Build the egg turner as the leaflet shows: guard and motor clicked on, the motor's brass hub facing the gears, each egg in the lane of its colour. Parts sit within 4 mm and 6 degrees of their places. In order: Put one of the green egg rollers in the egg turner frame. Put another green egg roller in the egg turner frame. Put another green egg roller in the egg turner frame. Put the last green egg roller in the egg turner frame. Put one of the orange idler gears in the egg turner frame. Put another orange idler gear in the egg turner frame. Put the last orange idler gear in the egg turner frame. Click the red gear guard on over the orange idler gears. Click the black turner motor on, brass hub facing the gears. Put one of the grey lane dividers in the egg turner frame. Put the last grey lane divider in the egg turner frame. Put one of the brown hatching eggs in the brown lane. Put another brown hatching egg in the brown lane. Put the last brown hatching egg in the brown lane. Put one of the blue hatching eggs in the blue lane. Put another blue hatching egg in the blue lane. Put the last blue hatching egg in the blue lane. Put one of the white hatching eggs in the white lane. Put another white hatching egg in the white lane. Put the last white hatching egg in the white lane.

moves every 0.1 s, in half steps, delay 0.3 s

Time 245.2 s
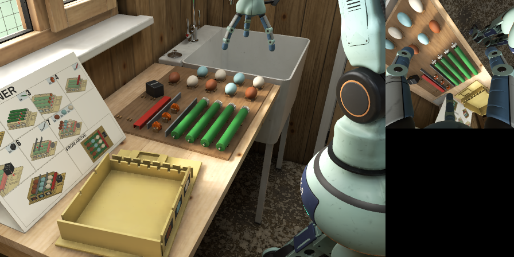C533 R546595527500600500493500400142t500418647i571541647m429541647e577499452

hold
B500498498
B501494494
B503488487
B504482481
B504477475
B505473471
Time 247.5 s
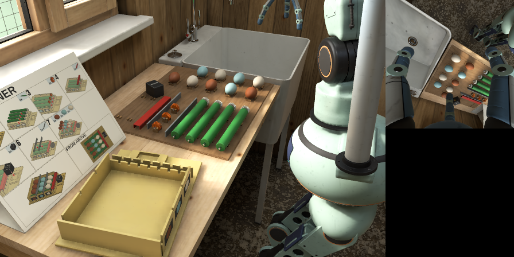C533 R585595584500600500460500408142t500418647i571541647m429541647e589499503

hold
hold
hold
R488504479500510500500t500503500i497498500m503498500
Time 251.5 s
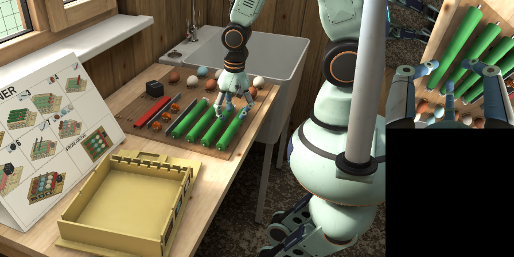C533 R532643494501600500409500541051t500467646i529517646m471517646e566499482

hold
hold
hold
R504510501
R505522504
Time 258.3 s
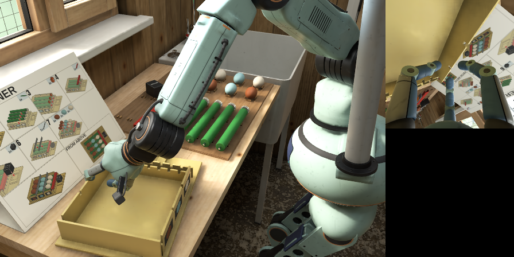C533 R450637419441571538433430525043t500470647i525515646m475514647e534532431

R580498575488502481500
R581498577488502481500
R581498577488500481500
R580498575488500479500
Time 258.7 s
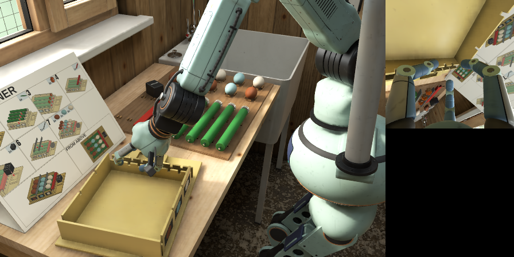C533 R466637434450581531425442531051t500466647i529517646m471517647e540519443

R578498574490500480500
R578498574490500481500
R579500577488500481500
R577500576488502479500
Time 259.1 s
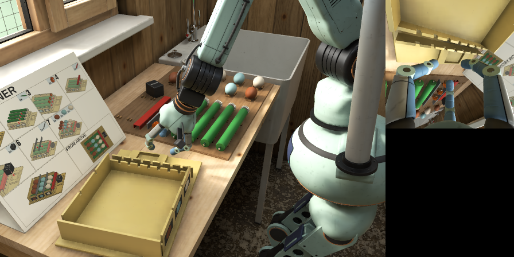C533 R486637452464590523417458536051t500466647i529517646m471517647e551507458

R578500574490502480500
R578500574490500481500
R580500575488500481500
R578502574488500481500
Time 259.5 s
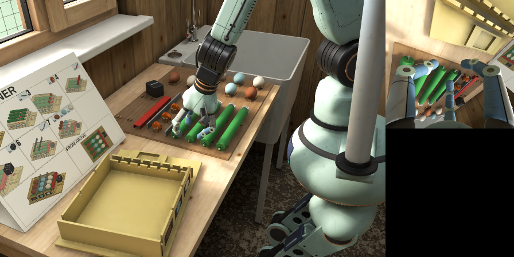C533 R502637466475596515412471539052t500466647i529517646m471517647e558502467

R576506574490500480500
R570512567491500482500
R563518561491498484500
R546526544494498487500
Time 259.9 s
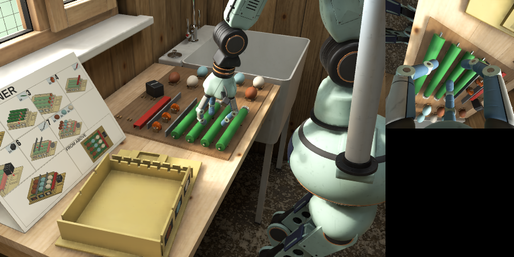C533 R519637482488599506410487541052t500466647i529517646m471517647e567498475

R532530530497500490500
R514522515
R504510506499500497500
R502502501
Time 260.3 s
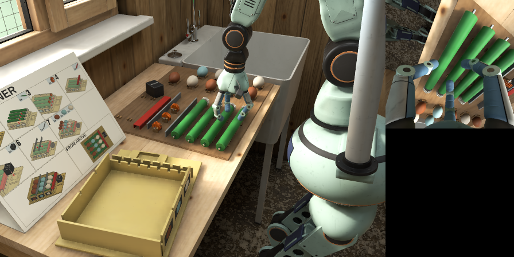C533 R532642494498600500409498541052t500466647i529517646m471517647e567499481

hold
hold
hold
R500518500
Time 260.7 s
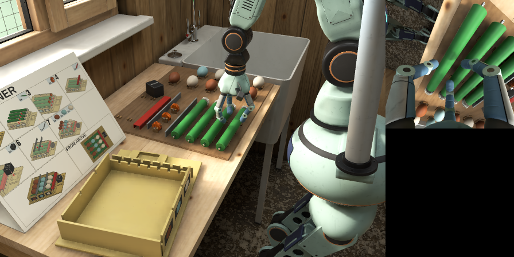C533 R533644495500600499409500541052t500466647i529517646m471517647e564501484

R500536500
R500536500
R500524500502500501500
R502514501
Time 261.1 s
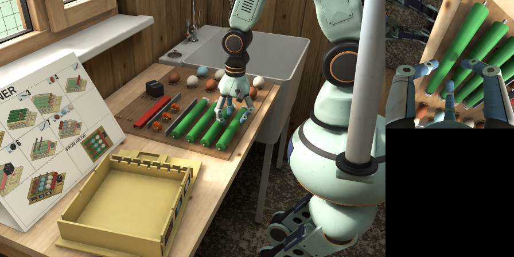C533 R533646495500600499409500541052t500466647i529517646m471517647e563501484

hold
R500500500
hold
Rt500505500i496498500m505497500
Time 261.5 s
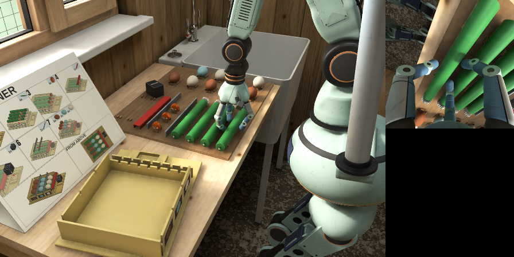C533 R533651495500600500409500541052t500466647i529517646m471517647e556505486

hold
Rt500505500i496498500
Rt500505500i496497500m504498500
Rt500502499i498499499m503498499
Rt500505498i494496498m507496497
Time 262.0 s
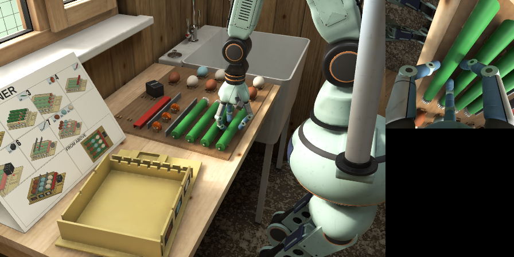C533 R533651495500600500409500541043t500470647i526515646m475515647e556505486

Rt500509497i489494496m512493495
Rt500510496i488493495m513492494
Rm509493496
Rt500511496i494493497m506492497
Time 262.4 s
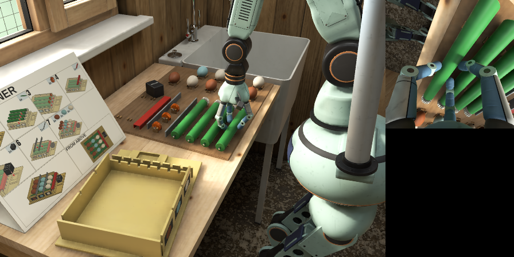C533 R533651495500600500409500541035t500473646i522513645m479513645e556505486

Rt500512496i497492498m504492498
hold
Rt500510497i498492498m503491498
Rt500509497i500492499m500492498
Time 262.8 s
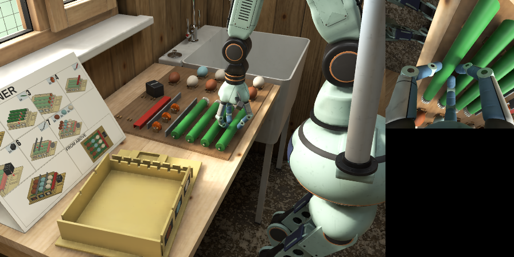C533 R533651495500600500409500541027t500474646i515512644m486512644e556505486

R500500500t500507498i503494500m498493499
R500490500t500506499i506496501m495495501
R500480500t500504499i507497501m494497501
R501470498t500503499i503500500m498499500
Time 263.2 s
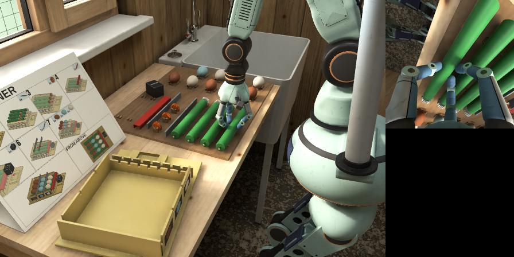C533 R533651495500600500409500541027t500474646i515512644m486512644e557505486

R501466498t500501500i499501500m500502500
R500476500t500497501i501503501m497504501
hold
Ri502502501
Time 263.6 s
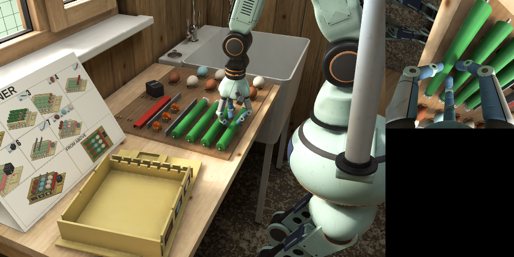C533 R533646495500600500409500541028t500477646i520510645m481509645e561502485

hold
R498496499
R492472493
R480450480502500501500
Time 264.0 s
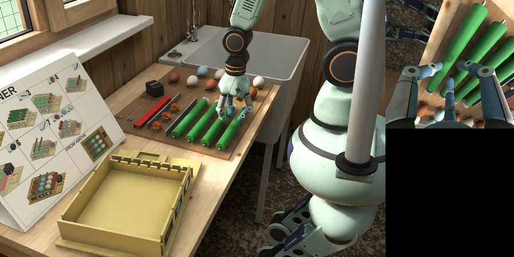C533 R533644495500600500409500541034t500475646i522512646m478513646e564501483

R459452460505498504500
R438466442507498505500
R426482433507498505500
R422494432506498506500
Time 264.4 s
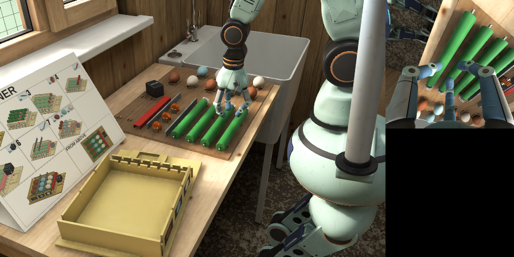C533 R530637492499600502409499541035t500474646i522513646m478513646e569498480

R421498430506500506500
R421498430508500507500
R422498428508498507500
R424498428506498506500
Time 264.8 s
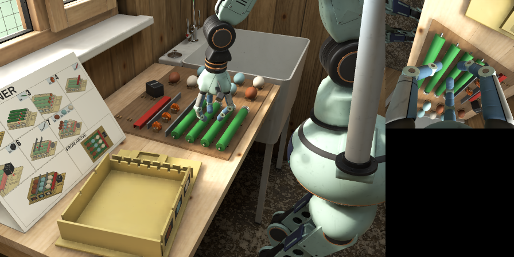C533 R514633478495600507408493539035t500474646i522513646m478513646e567498475

R423498430506498506500
R421498430508498507500
R421498430508498507500
R423498430508498507500
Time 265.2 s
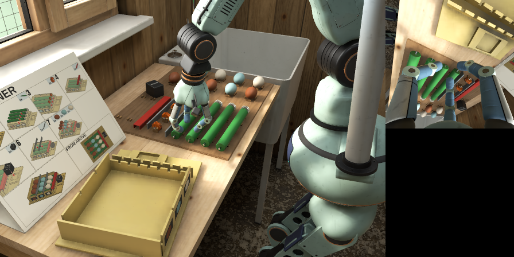C533 R497633462491599514408486538035t500474646i522513646m478513646e557503468

R423498430508498507500
R423498430506498506500
R423498430506498506500
R421498430508498507500
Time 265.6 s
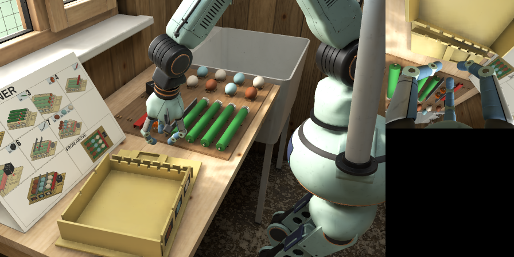C533 R477632445486597521409479535035t500474646i522513646m478513646e545512456

R421498430508498507500
R425500431508498507500
R426508433508498507500
R431518437508498507500
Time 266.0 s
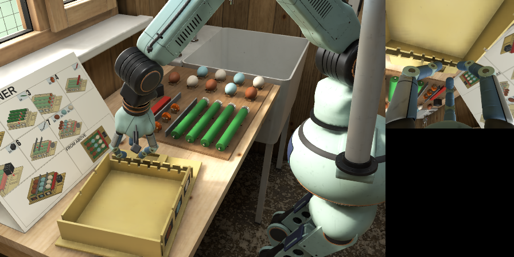C533 R462632432482595526409474533035t500474646i522513646m478513646e538519448

R452530455
R475536476501500504500
R488526492
R496512499
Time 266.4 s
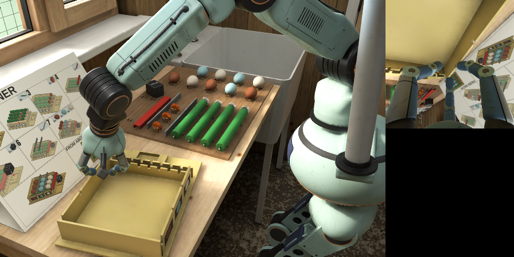C533 R447634418478593531410469531035t500474646i522513646m478513646e529534438

hold
hold
hold
R524500523498500499500t500492500i508504500m492504500
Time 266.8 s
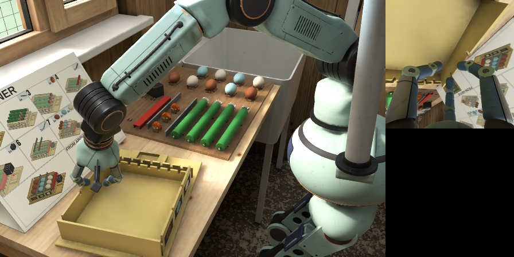C533 R445639416477592531411467531035t500474646i522513646m478513646e526540435

R550500545495500496500
R569498563493500495500
R577500570492502493500
R580500573492502493500t500499500
R580500573492502493500
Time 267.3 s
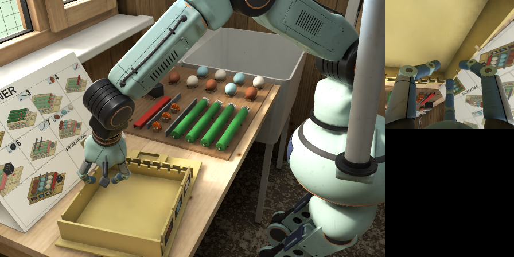C533 R450639421478593530410469531046t500468646i527515646m473515646e529534438

R580500573492502493500
R582500574490502492500
R582500574490502492500
R578500572492502493500
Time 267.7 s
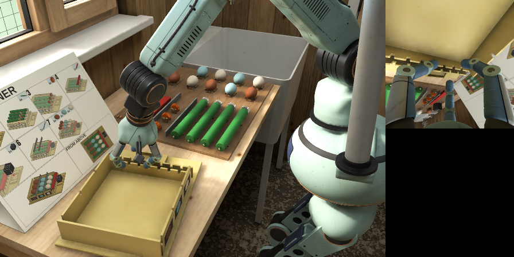C533 R467639436482595524409474534052t500466646i530517646m470517646e536520449

R580502573493502491500
R579502570493502491500
R580500573492502493500
R578500572492502493500
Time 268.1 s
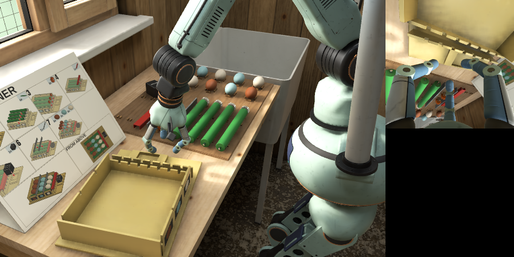C533 R485639452486598517409481536052t500466646i530517646m470517646e545510460

R578502572492502493500
R580502573492502493500
R582502574492502493500
R580504573492502493500
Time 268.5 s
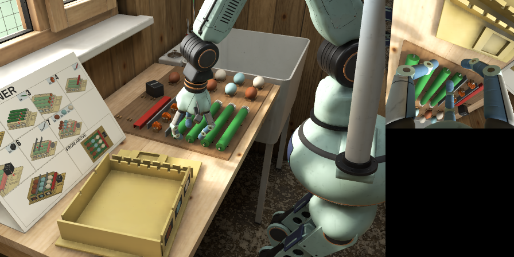C533 R502639468491599511408488538052t500466646i530517646m470517646e554504469

R575506569494500494500
R569510563494500494500
R553516548496500494500
R537518534498500495500
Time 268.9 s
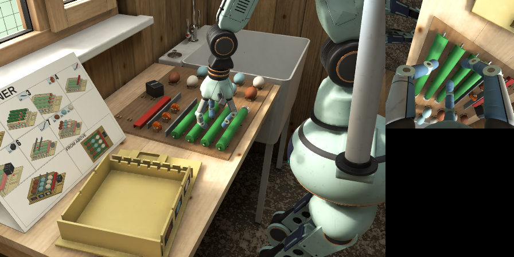C533 R520640483496600504409495540052t500466646i530517646m470517646e563500477

R519512517
R510506508
R501502503
hold
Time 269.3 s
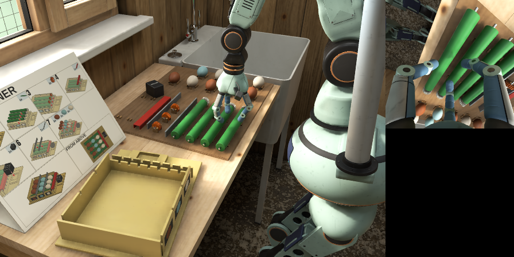C533 R532643494499600500409499541052t500466646i530517646m470517646e565500483

hold
hold
R500518500
R500536500
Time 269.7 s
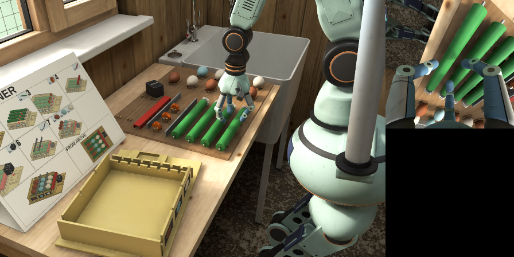C533 R533644495500600500409500540052t500466646i530517646m470517646e564501483

R498536499
R498526499
R500514500
hold
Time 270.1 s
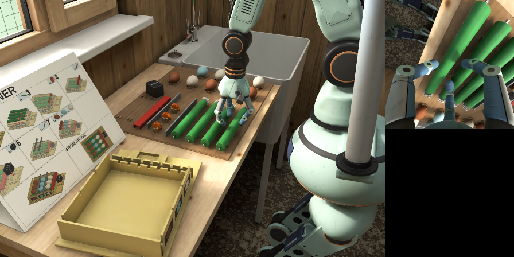C533 R533649495500600500409500540052t500466646i530517646m470517646e558504486

hold
R502504501t500505500i496498500m504498500
R503506499
Rt500505500i496498500
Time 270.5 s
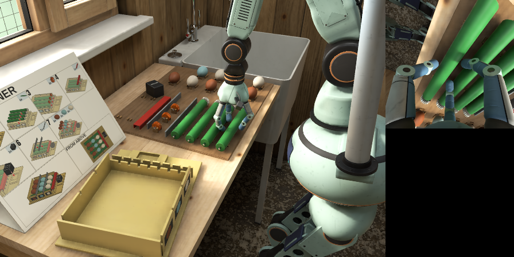C533 R533651495500600500409500540052t500466646i530517646m470517646e556505486

Rt500505500i496498500m504498500
Rt500499500i496498500
Rt500499500m504498500
Rt500505498i496497498m504497498
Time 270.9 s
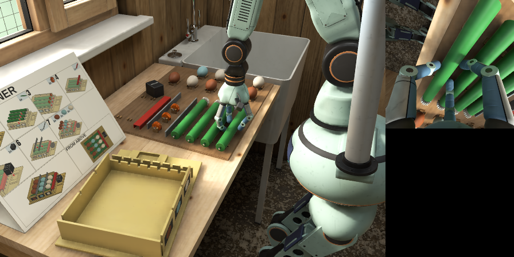C533 R533652495500600500409500540043t500471647i526515646m474515646e555505487

Rt500510497i491495496m508495496
Rt500513496i488493495m511493495
hold
Rt500512496i492493496m508493497
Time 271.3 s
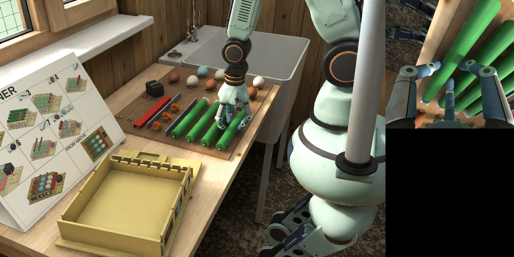C533 R533652495500600500409500540038t500472646i523514646m478513646e555505487

hold
hold
R500490500i495493497
R500478500
R500466500
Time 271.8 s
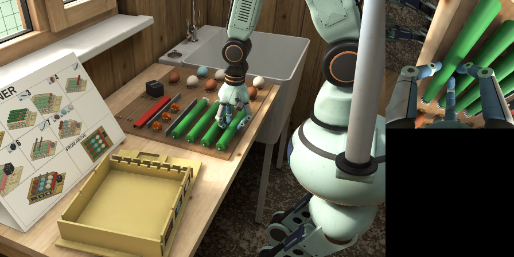C533 R533652495500600500409500540029t500473646i516513644m483513644e556505486

R500462500
R500474500
hold
hold
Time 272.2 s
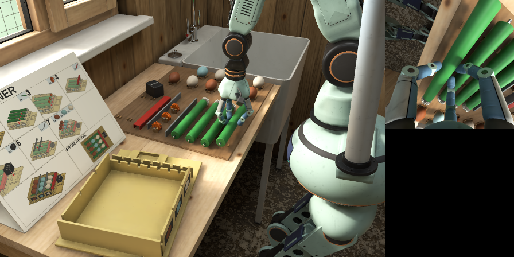C533 R533646495500600500409500540029t500473646i516513644m484513644e560503485

hold
R480490480501500504500
R456480457502498511500
R439480440505496517500
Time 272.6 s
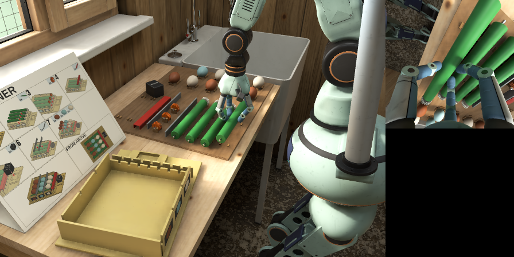C533 R533644495500600500409500540029t500473646i516513644m484513644e564501484

R429488432506496519500
R424492428508496520500
R422494426506496519500
R421496423505496521500
